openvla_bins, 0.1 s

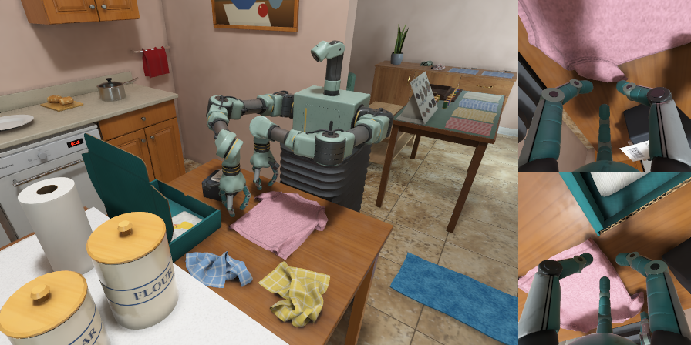R -89 128 1082, 2 87 50, 14 -49 86, 40, tips 0 -28 146, 24 14 146, -25 14 147. L 15 43 1220, 2 87 50, -44 45 -77, 40, tips 0 28 146, 24 -14 146, -24 -14 146. Base. Camera 710, -1 -87 -50

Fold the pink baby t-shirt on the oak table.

128 128 128 128 128 128 72 128 128 128 128 128 128 128 128 128 128 128 128 128 128 128 72 128 128 128 128 128 128 128 128 128 128 128 128
